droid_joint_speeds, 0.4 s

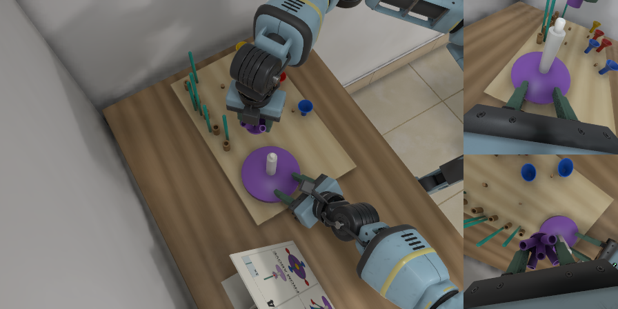R joints 135 40 -98 77 -79 95 -17, 594 -283 165, 0 0 -100, -81 59 0, 47. L joints 127 6 -117 87 68 -16 39, 560 -156 49, 33 -71 -62, -91 -41 0, 50. Torso joints 378. Base. Camera 738 106 973, -8 -38 -92, -94 33 -6

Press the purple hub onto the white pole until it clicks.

[0.02, -0.26, 0.09, 0.07, 0.06, 0.03, 0.28, 0.67, 0.00, 0.00, 0.00, 0.00, 0.00, 0.00, 0.00, 0.55, 0.000, 0.000, 0.000, 0.000]
